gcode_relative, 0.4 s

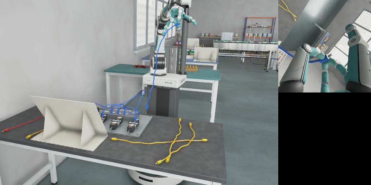R 690 332 1492, 79 33 -52, 59 -18 79, 11, tips 0 -13 131, 89 -29 145, 7 11 132, -7 12 132, -90 -29 145. Base. Camera 1983 705 1499, -87 -40 -29, -42 91 1

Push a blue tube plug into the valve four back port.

G91 G1 X1.1 Y0.7 Z-0.7 A0.0 B0.0 C0.0 S0.0
M100 (base) -16.8 -13.0 0.0
